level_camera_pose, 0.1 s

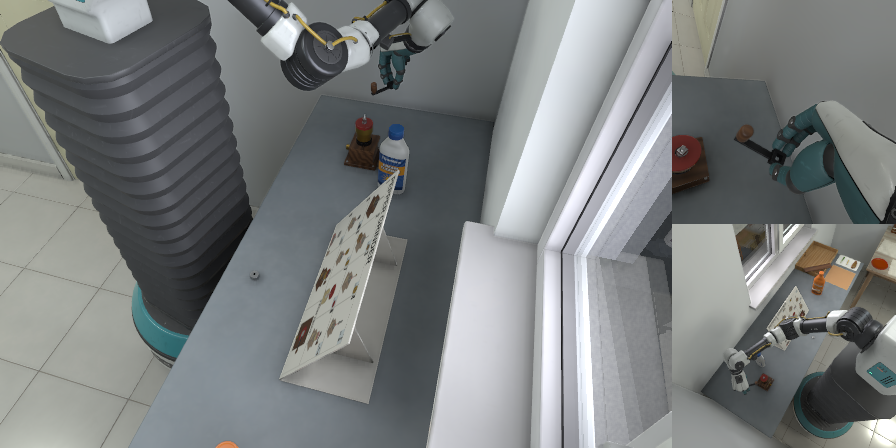R 128 689 1085, 0 100 0, -50 0 87, 14, tips 14 31 125, 23 60 125, 6 60 125, -10 43 56, -22 42 51. Base. Camera 873, -1 75 66, 100 2 0
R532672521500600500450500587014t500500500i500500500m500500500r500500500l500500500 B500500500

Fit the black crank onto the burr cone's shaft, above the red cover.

R532672521500600500450500587001t501511496i499494498m500494498r500499501 B457483543
